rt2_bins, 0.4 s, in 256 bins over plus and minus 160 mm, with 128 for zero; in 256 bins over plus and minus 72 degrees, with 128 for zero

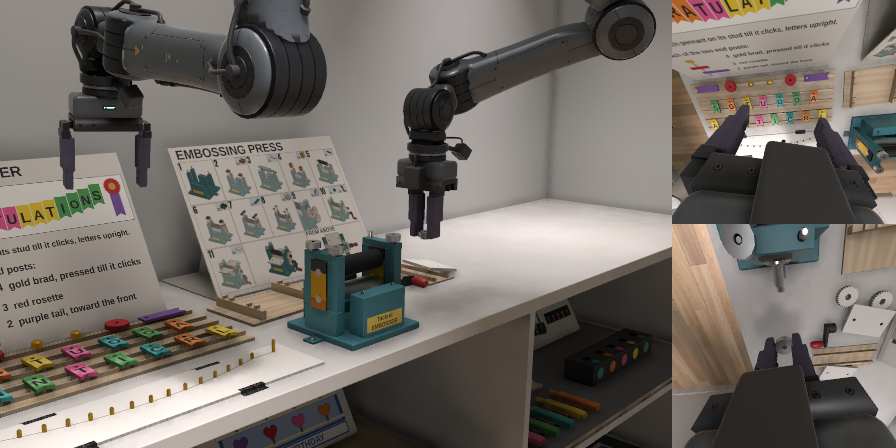R 192 -241 138, 1 0 -100, 100 9 1, 24. L 400 246 253, 10 0 -99, -29 -96 -3, 94. Base. Camera -635 790 413, 70 -69 -20, -70 -71 1

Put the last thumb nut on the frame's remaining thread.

0 141 180 153 128 128 202 255 128 128 128 128 128 128 0 128 128 128
